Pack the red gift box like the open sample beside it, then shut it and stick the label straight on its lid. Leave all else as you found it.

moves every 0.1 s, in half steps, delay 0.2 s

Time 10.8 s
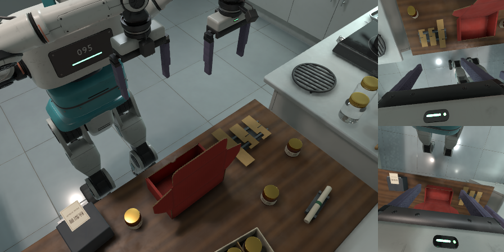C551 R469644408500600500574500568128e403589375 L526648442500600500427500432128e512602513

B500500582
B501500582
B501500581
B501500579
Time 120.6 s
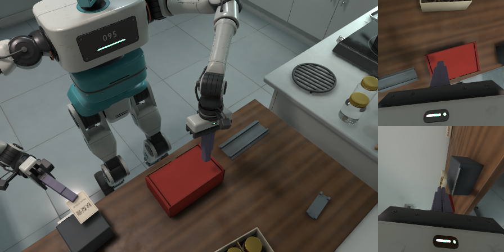C551 R418702346586507450498599512000e310645387 L509697376497598478414486450000e524613462

R605496532498498486500
R605496532498500490500e568570462
R604494534e575564466
R603494535501502503500e578560474
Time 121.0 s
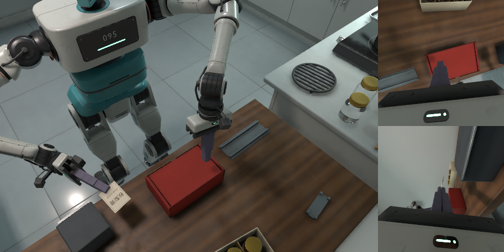C551 R441701353587495451511599510000e324662377 L509697376497598478414486450000e524613462

R599494538504504506500e582554478
R598496542504506511500
R596498545505508516500
R592500553505510521500
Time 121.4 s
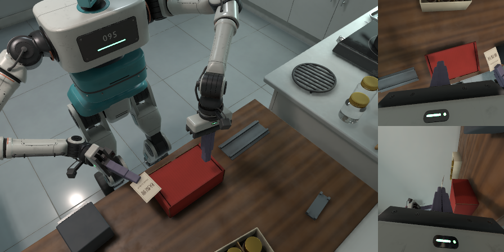C551 R466700362585498448509599511000e342674372 L509697376497598478414486450000e524613462

R590506558505510525500e632530490
R583510557507510526500e650498485
R559512543505508521500e620480488
R530510524503504513500e570482494
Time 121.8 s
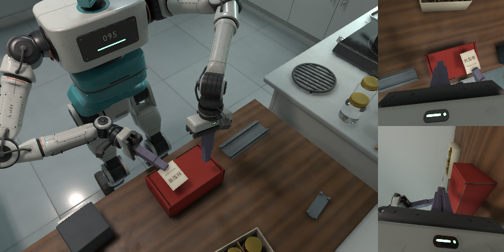C551 R483701372581512443495599515000e371680370 L509697376497598478414486450000e524613462

R509506509502502505500e529490496
hold
hold
hold
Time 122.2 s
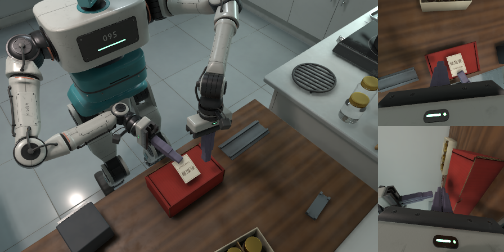C551 R489702377578520440488598517000e380678369 L509697376497598478414486450000e524613462

R501506498498500499500 L491506491
R501514498496500498500 L478510482
R501520498497500496500 L463516471
R499522497497500496500 L455518464
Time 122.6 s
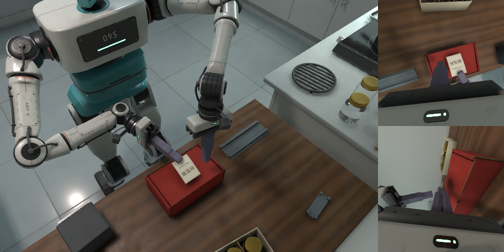C551 R489703377578519440488598516000e380678370 L508698375497598478414486450000e523614460

R499522497 L455524464
R500518500 L463528471
R500510500 L479534483
L496538496e494512490
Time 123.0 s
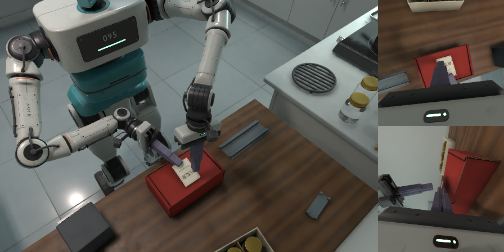C551 R489708376578517440490598514000e380681371 L499702367497598478414486450000e516618452

L500536500
L499530502
L500526500
L500518500
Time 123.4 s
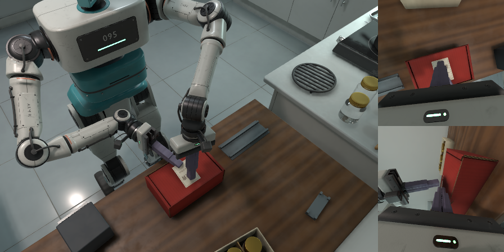C551 R489708376578517440490598514000e380681371 L497710366497598478414486450000e515621450

hold
L500508500
hold
hold
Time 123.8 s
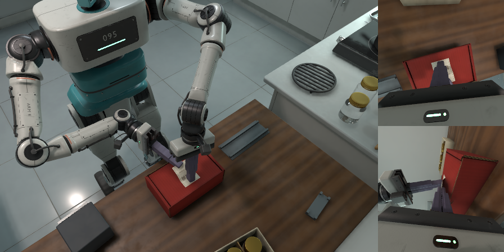C551 R489708376578517440490598514000e380681371 L497712366497598478414486450000e515622450

R502500501500500500514
hold
hold
L500508500
R495500502
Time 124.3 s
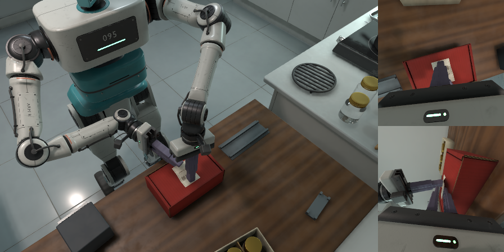C551 R489708376578517440490598514014e380681371 L497712366497598478414486450000e515622450

R487496509
R475494519
R462492528
R456488516 L502502501
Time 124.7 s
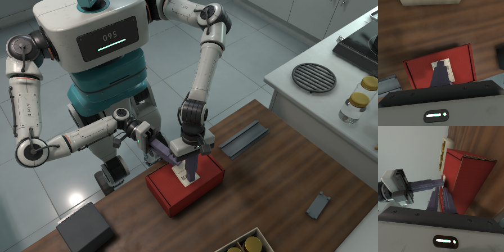C551 R486707379578517440490598514014e378681371 L497712366497598478414486450000e515622450

R453486497 L500492500
R448484474 L492488512
R447482463 L478490531
R444482450500500500515 L477502533
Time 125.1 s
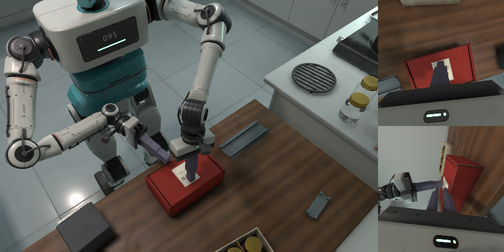C551 R476705378578517440490598514014e369679369 L496711367497598478414486450000e516620451

R441484435 L487516518
R440486423500502500529 L498518504
R440486419 L500512500
R447488427500500500510 L500502500
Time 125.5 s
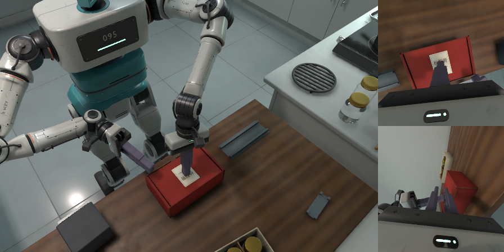C551 R462700363578517439490598515043e350669367 L493712371497597478414486450000e517618453

R460492442 L499492502
R476494463 L489488513
R490496484 L477492533
L476504535
